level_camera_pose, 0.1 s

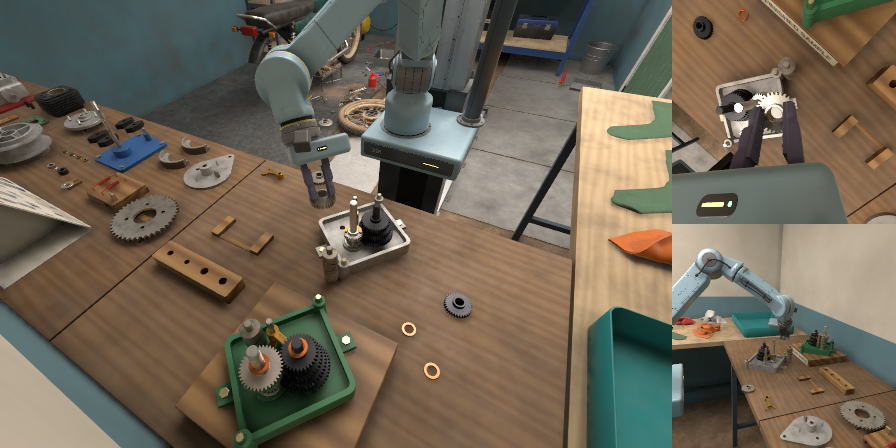R -47 359 423, 22 82 -53, -92 0 -38, 22. Base. Camera 538, -2 72 69, 100 3 0
R488590356522582447408500462022 B500500500

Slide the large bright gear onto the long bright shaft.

R499588358522582447408500461000
